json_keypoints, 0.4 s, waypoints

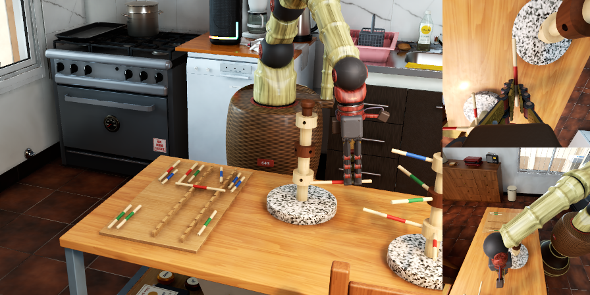R 693 307 154, 0 11 -99, -100 -8 -1, 8. Base. Camera 2093 287 795, -90 -21 -38, -23 97 0
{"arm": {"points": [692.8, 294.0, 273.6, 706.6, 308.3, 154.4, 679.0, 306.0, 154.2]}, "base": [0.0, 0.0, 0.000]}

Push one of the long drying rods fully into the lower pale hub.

{"arm": {"points": [628.3, 317.6, 265.2, 640.9, 332.5, 146.4, 621.0, 334.5, 146.2]}, "base": [0.2, -0.2, 0.001]}
